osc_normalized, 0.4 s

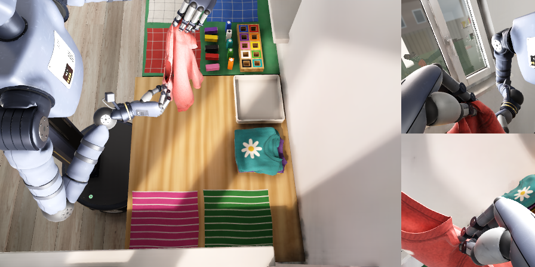R 390 15 1045, 49 86 -14, 87 -50 0, 0, tips 13 40 124, 22 48 125, 2 47 125, -13 47 122, -28 49 110. L 451 93 1264, -54 -35 -77, 26 80 -54, 0, tips 13 -44 125, 23 -52 126, 2 -52 127, -13 -47 122, -28 -49 109. Base. Camera 487 -534 1985, 2 37 -93, 100 -3 1

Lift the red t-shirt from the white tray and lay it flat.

[0.000, 0.000, 0.000, 0.000, 0.000, 0.000, 1.00, 0.000, 0.000, 0.000, 0.000, 0.000, 0.000, 0.000, 0.000, 0.000, 0.000, 0.000, 0.000, 0.000, 0.000, 0.000, 0.000, 0.000, 0.000, 0.000, 0.000, 0.000, 1.00, 0.000, 0.000, 0.000, 0.000, 0.000, 0.000, 0.000, 0.000, 0.000, 0.000, 0.000, 0.000, 0.000, 0.000, 0.000, 0.000, 0.000, 0.000]
